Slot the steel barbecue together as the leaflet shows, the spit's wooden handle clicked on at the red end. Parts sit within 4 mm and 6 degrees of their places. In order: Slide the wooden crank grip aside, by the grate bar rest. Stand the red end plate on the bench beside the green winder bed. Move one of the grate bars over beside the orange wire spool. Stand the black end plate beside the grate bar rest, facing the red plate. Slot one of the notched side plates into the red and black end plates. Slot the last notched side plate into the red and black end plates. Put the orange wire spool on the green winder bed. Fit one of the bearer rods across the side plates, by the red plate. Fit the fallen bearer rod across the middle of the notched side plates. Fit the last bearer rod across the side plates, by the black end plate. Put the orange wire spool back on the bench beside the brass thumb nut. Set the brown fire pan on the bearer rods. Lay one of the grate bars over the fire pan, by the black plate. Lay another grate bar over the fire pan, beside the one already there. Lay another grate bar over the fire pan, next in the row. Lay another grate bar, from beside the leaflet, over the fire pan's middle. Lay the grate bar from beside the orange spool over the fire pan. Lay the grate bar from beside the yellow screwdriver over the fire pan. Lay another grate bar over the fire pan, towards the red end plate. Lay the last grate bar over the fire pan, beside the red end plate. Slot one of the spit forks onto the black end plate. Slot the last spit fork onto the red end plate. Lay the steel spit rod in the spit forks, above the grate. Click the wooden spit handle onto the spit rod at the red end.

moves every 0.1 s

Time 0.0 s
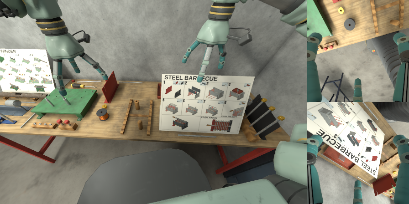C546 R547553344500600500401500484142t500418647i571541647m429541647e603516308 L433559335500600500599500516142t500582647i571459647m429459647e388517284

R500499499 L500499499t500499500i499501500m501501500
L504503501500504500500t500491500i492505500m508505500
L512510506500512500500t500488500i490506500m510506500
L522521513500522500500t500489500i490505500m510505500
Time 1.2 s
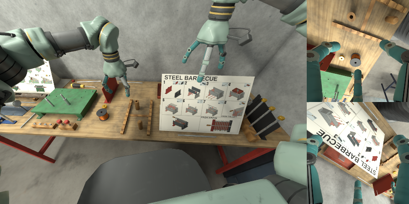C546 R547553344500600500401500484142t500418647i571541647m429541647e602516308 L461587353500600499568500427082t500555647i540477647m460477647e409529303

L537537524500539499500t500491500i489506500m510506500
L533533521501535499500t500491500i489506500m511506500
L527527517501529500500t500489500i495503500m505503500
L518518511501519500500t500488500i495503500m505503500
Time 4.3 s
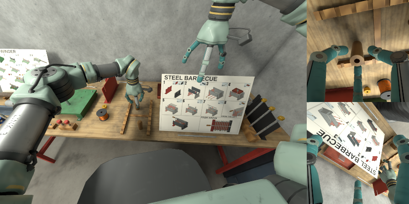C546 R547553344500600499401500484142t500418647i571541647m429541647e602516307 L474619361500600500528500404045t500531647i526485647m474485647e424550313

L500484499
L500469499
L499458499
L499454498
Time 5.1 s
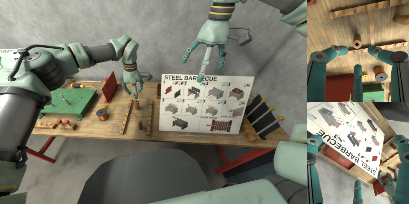C546 R547553344500600500401500484142t500418647i571541647m429541647e602516308 L474600361500600500528500404045t500531647i526485647m474485647e425537311

hold
L499499499
L499500499
L500508499
L500517498
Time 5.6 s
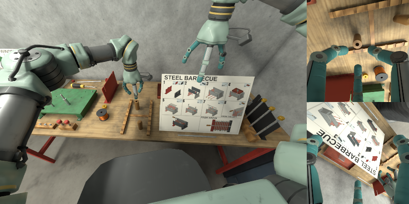C546 R547553344500600499401500484142t500418647i571541647m429541647e602516308 L474601362500600500528500404045t500531647i526485647m474485647e425538311

L500528498
L499534498501501499500
L499535499
L499532498
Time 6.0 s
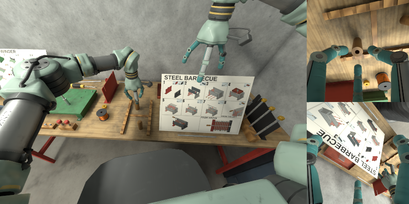C546 R547553344500600499401500484142t500418647i571541647m429541647e602516307 L475612361500600500528500404045t500531647i526485647m474485647e424545312

L499523498500500500500
L500515498
L500507498
hold
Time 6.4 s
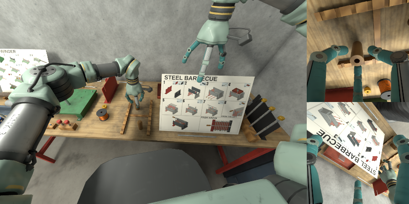C546 R547553344500600499401500484142t500418647i571541647m429541647e602516307 L475619361500600500528500404045t500531647i526485647m474485647e424549312

hold
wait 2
L499498499
L499492499
L499484499
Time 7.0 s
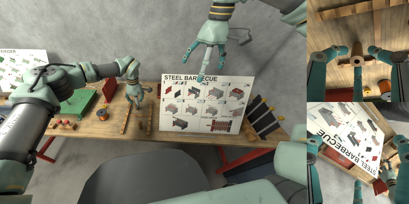C546 R547553344500600499401500484142t500418647i571541647m429541647e602516307 L475619361500600500528500404045t500531647i526485647m474485647e424549312

L499469499e503486500
L499458498
L499454498
L499459498
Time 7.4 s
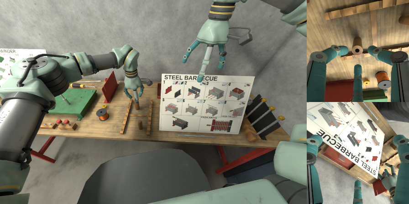C546 R547552344500600499401500484142t500418647i571541647m429541647e602516307 L475606361500600500528500404045t500531647i526485647m474485647e424542312

L500473499
L500487499
hold
hold
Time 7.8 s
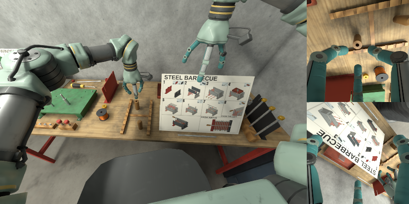C546 R547552344500600499401500484142t500418647i571541647m429541647e602516307 L475600361500600500528500404045t500531647i526485647m474485647e424537311

hold
L501507497
L503517496
L504529495
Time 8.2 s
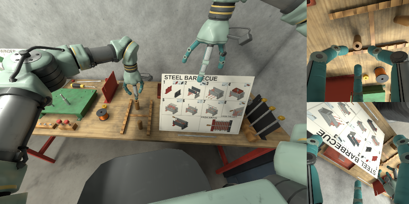C546 R547552344500600499401500484142t500418647i571541647m429541647e602516308 L475602361500600500528500404045t500531647i526485647m474485647e425539311

L503534496
L502535497
L500532498
L500524498
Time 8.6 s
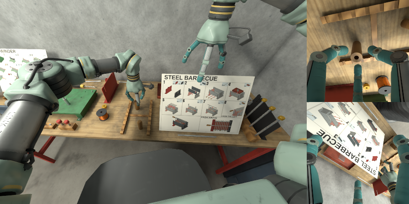C546 R547552344500600499401500484142t500418647i571541647m429541647e602516307 L476614360500600500528500404045t500531647i526485647m474485647e425546312

L499516498
hold
hold
L499499499
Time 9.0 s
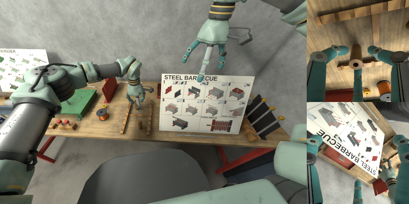C546 R547552344500600499401500484142t500418647i571541647m429541647e602516307 L476619360500600500528500404045t500531647i526485647m474485647e425549313

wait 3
L499498499
L499493499
L498485498500499500500
L494474495500498500500
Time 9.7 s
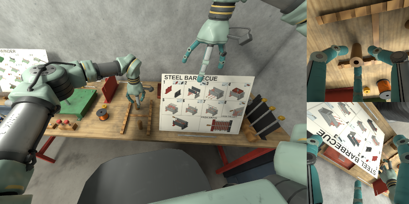C546 R547552344500600499401500484142t500418647i571541647m429541647e602516307 L476616360500600500528500404045t500531647i526485647m474485647e425548312

L487466492500495500500
L476463487500489500500
L471465483500482500500e471484489
L486474488500473500500
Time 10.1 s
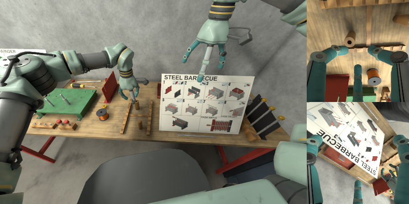C546 R547552344500600499401500484142t500418647i571541647m429541647e602516307 L469604356500600500542500409045t500531647i526485647m474485647e417541310

L510484496500467500500
L530491503500463500500
L534493507500463501500
L520494509500471500500
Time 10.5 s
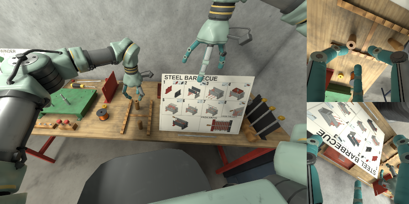C546 R547553344500600499401500484142t500418647i571541647m429541647e602516307 L477601358500600500577501436045t500531647i526485647m473485647e422540311

L502494510500482500500
L492495507500492499500
hold
L497498500
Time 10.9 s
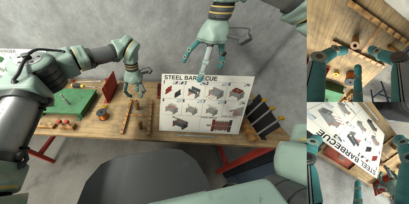C546 R547552344500600499401500484142t500418647i571541647m429541647e602516307 L476600360500600500583500445045t500531647i526485647m473485647e425540312

hold
hold
hold
hold
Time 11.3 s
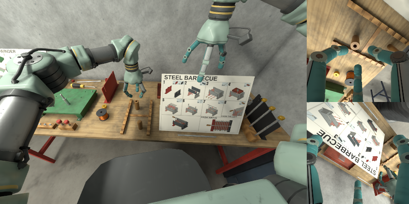C546 R547552344500600499401500484142t500418647i571541647m429541647e602516307 L476600360500600500583500445045t500531647i526485647m473485647e425540311

L499508498
L499517499
L500529498
L500533499
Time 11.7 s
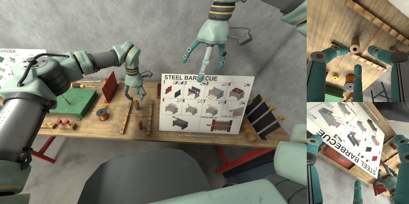C546 R547552344500600500401500484142t500418647i571541647m429541647e602516307 L477607361500600500583500445045t500531647i526485647m473485647e425543312

L500535498
L499531499
L499524498
L499515499
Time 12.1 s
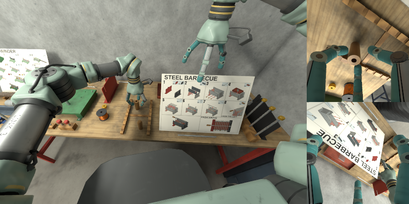C546 R547552344500600499401500484142t500418647i571541647m429541647e602516307 L477617360500600500583500445045t500531647i526485647m473485647e425550313

L500508498
hold
hold
hold
L496498500
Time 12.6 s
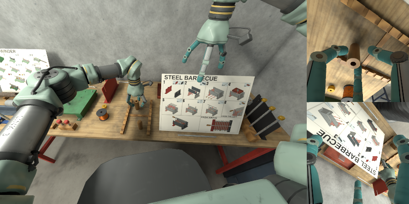C546 R547552344500600499401500484142t500418647i571541647m429541647e602516307 L477619360500600500583500444045t500531647i526485647m473485647e425552313

L494498501
L492498503
L493499502
L495499501
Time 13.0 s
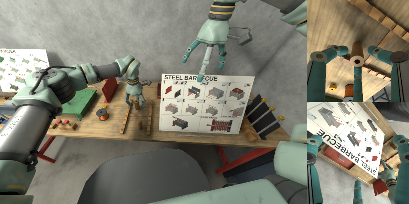C546 R547552344500600499401500484142t500418647i571541647m429541647e602516307 L475619362500600500583500444045t500531647i526485647m473485647e424552313

hold
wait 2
Lt500494500i496503500m504502500
hold
Lt500494500i495503500m504503500
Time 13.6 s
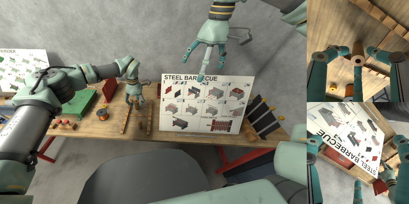C546 R547552344500600499401500484142t500418647i571541647m429541647e602516307 L474619362500600500583500444039t500527647i524487647m476486647e424552312

Lt500494500i495502500m504503500
Lt500494500i495502500m504503500
Lt500494500i495502500m505502500
Lt500494500i495503500m505502500
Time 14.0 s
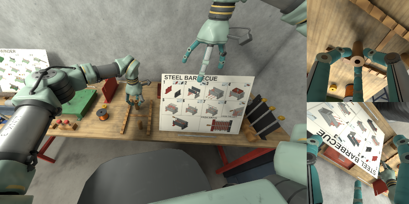C546 R547552344500600499401500484142t500418647i571541647m429541647e602516307 L474619362500600500583500444027t500520647i519489647m480489647e424552312

Lt500494500i495503500m505502500
Lt500496498i495503498m505503498
Lt500488494i485509492m515509492
L499499499t500481489i476514484m524514484
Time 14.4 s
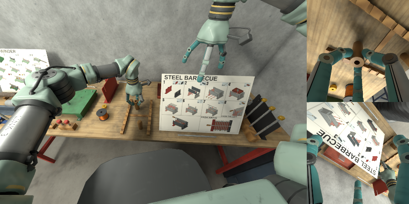C546 R547552344500600499401500484142t500418647i571541647m429541647e602516307 L474619362500600500583500444022t500517647i516490647m482490647e424552312

Lt500479488i474515482m526515482
hold
hold
L501496497i475513483
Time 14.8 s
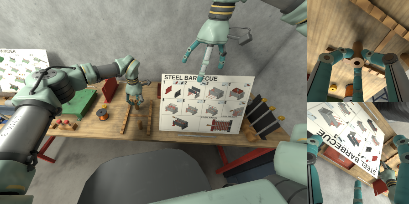C546 R547552344500600499401500484142t500418647i571541647m429541647e602516307 L474619362500600500583500444020t500516646i516491646m483490646e424552312

L503494494
L507494490
L511496486
L513498484e503504501
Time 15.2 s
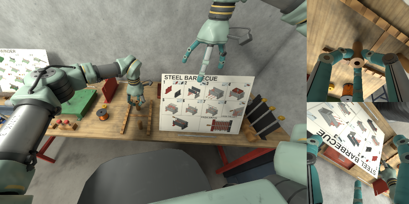C546 R547552344500600499401500484142t500418647i571541647m429541647e602516307 L477618359500600500583500445020t500516646i516491646m483490646e424551312

L513499484e503506501
L509501488
L505503492
hold
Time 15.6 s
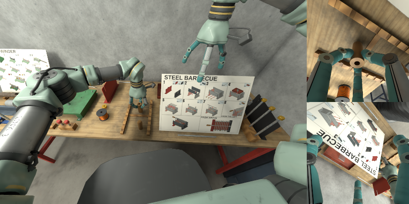C546 R547553344500600499401500484142t500418647i571541647m429541647e602516307 L480619355500600500583500445020t500516646i516491646m483490646e424552313

L500501498
hold
Lt500481489i474512484m525516483
hold
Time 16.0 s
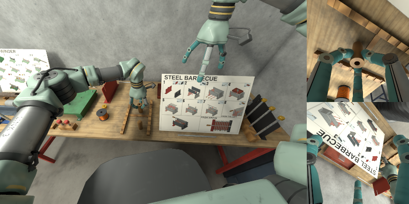C546 R547553344500600499401500484142t500418647i571541647m429541647e602516307 L481619355500600500583500444020t500516646i515491646m483490646e424553313

Lt500485492i480509488m520512488
Lt500495498i493504497m508504497
Lt500501500i501501500m500499500
Lt500502500i502500500m499499500
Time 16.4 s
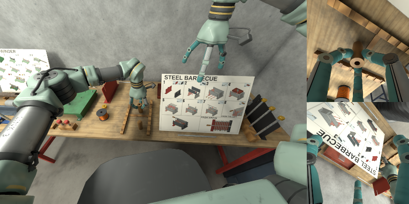C546 R547553344500600499401500484142t500418647i571541647m429541647e602516307 L481619355500600500583500444023t500518646i517490646m481489647e424553313

Lt500503500i503499500m498498500
Lt500504500i503498500m497498500
Lt500510500i508495500m493496500
Li507496500m495497500
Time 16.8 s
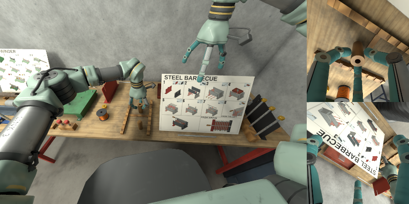C546 R547553344500600499401500484142t500418647i571541647m429541647e602516307 L481619355500600500583500444036t500525646i522487646m477486647e424553313

hold
Li502499500
L499498498
L499492498
L499484498
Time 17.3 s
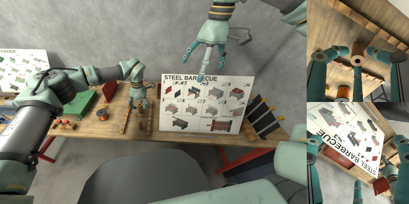C546 R547553344500600499401500484142t500418647i571541647m429541647e602516307 L480619355500600500583500444042t500529646i525485646m475485647e424552313

L496473498500497500500
L490466497500493500500
L473465494500482500500
L456469491500472500500
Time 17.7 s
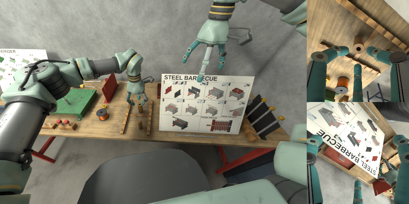C546 R547553344500600499401500484142t500418647i571541647m429541647e602516307 L477608354500600500587500451042t500529646i525485646m475485647e421546311

L443474489500464500500
L439476488500461500500
L440476487499460500500
L441476487499460501500e459495477
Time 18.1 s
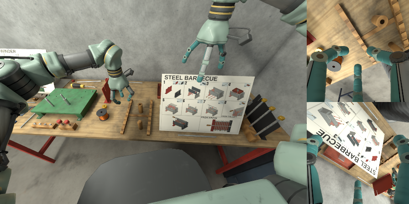C546 R547552344500600499401500484142t500418647i571541647m429541647e602516308 L457600351500600501600500495042t500529646i525485646m475485647e404541304

L442475488499461501500e461495475
L441476488500461501500e463495474
L440476488500461500500e465491472
L440476488500461500500e468491472
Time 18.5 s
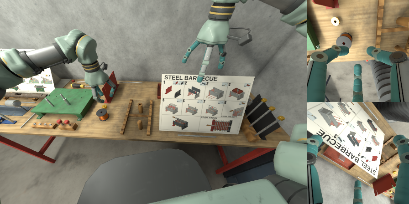C546 R547553344500600499401500484142t500418647i571541647m429541647e602516308 L437592347500600500591500542042t500529646i525485646m475485647e390539294

L441477488500461500500
L443478488500461501500
L447483488500460501500
L452488488499460500500
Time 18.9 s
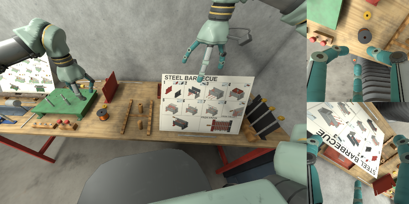C546 R547553344500600499401500484142t500418647i571541647m429541647e603516308 L416584343500600500561500580042t500529646i525485646m475485647e379536284

L458495489499460500500
L462500489499461500500
L465503489500461501500
L466505489500460501500
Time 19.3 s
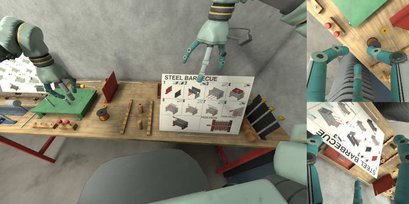C546 R547553345500600499401500484142t500418647i571541647m429541647e603516308 L402584340500600499516500599042t500529646i525485646m475485647e373538277

L466504489500460501500
L466504489500460500500
L466504489500460500500
L466505489500460500500
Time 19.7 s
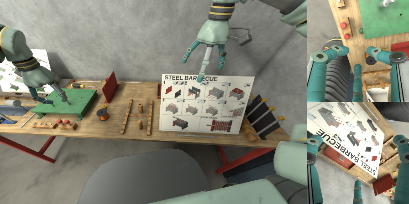C546 R547553345500600499401500484142t500418647i571541647m429541647e603516308 L390586337500600500467500595042t500529646i525485646m475485647e368541271

L466504489500460501500
L467504490500461501500
L472503491500467500500
L478502492500474500500
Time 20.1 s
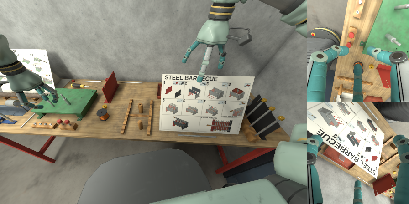C546 R547553345500600500401500484142t500418647i571541647m429541647e603516308 L378588333500600500428500569042t500529646i525485646m475485647e365544265

L487500495500484500500
L495499497
hold
hold
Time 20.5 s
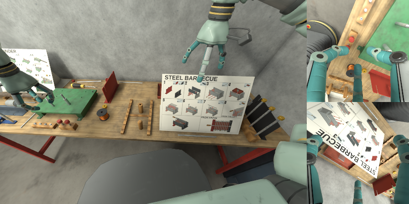C546 R547553345500600499401500484142t500418647i571541647m429541647e603516308 L375588332500600500419501558042t500529646i525485646m475485647e364545264

hold
hold
hold
L502498499
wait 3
L501499499 B500500499
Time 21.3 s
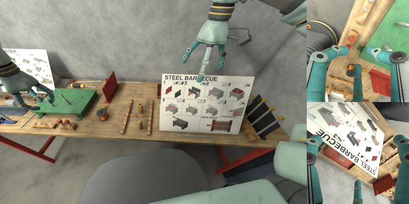C546 R547553345500600499401500484142t500418647i571541647m429541647e603516308 L375588332500600500419500559042t500529646i525485646m475485647e364545264

B502502492
B506505479
B512509463
B517512448
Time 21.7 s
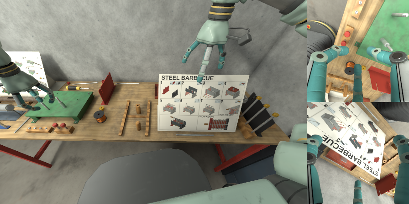C546 R547552345500600500401500484142t500418647i571541647m429541647e602516309 L375588333500600500419500559042t500529646i525485646m475485647e364545265

B520515436
B523517428
B524518424
B525518423
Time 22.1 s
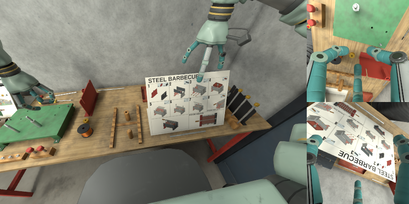C546 R547553345500600499401500484142t500418647i571541647m429541647e603516308 L375589333500600500419501559042t500529646i525485646m475485647e365545264

B523517425
B522515431
B518513440
B515511453
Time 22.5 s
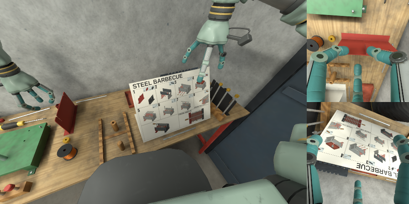C546 R547553344500600499401500484142t500418647i571541647m429541647e603516307 L375589332500600499419501559042t500529646i525485646m475485647e365545264

B509508468
B505504485
hold
hold
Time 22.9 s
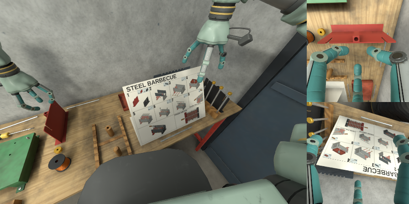C546 R547552344500600500401500484142t500418647i571541647m429541647e603516307 L375588332500600500419501559042t500529646i525485646m475485647e364545263

hold
hold
hold
hold
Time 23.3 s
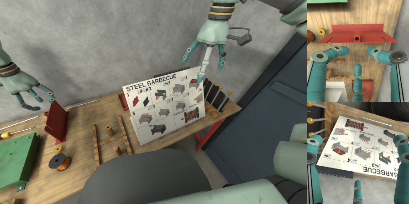C546 R547553345500600499401500484142t500418647i571541647m429541647e603516308 L375588332500600500419500559042t500529646i525485646m475485647e364545264

hold
hold
hold
hold
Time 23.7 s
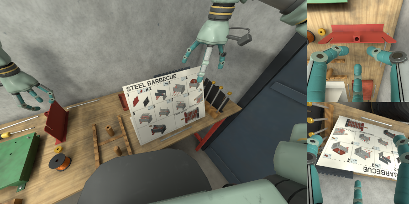C546 R547553345500600500401500484142t500418647i571541647m429541647e603516308 L375588332500600500419500559042t500529646i525485646m475485647e364545264

hold
L498506497
L496515495500499500500
L495525493
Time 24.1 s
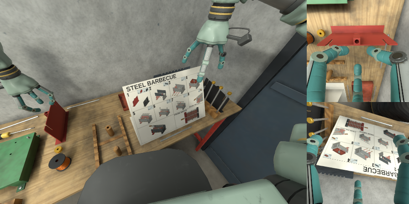C546 R547553345500600499401500484142t500418647i571541647m429541647e603516308 L374592331500600500419500558042t500529646i525485646m475485647e364546263

L496530494501499501500
L498531496
L500529498
L501522499500500500500
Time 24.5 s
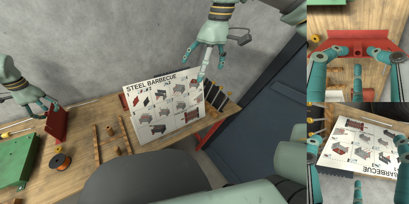C546 R547553345500600500401500484142t500418647i571541647m429541647e603516308 L373603331499600500418499558042t500529646i525485646m475485647e362552261

L501514500
L501506499
L501502499
hold
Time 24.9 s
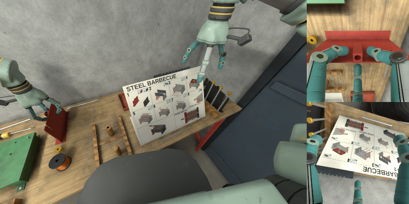C546 R547553345500600499401500484142t500418647i571541647m429541647e603516308 L373606331500600500418500558042t500529646i525485646m475485647e362554261

hold
Lt500496500i497502500m504503500
Li496502500m505503500
Lt500496500i496502500
Lt500496500i496502500m505503500
